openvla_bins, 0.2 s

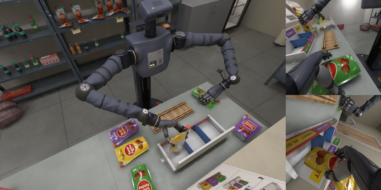R 182 233 695, 49 82 -29, 85 -37 38, 53, tips 22 13 125, 21 82 125, 4 79 126, -11 82 122, -28 99 105. L 470 2 1047, -29 38 88, 78 -45 45, 96, tips 16 19 119, 21 -113 120, 4 -114 121, -12 -114 117, -28 -111 97. Base. Camera 1658, -5 -66 -75

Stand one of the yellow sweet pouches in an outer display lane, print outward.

139 152 129 128 128 129 101 128 128 128 128 128 128 128 128 128 128 128 128 128 128 128 129 132 133 128 128 128 255 128 128 128 128 128 128 128 128 128 128 128 128 128 128 128 128 128 128
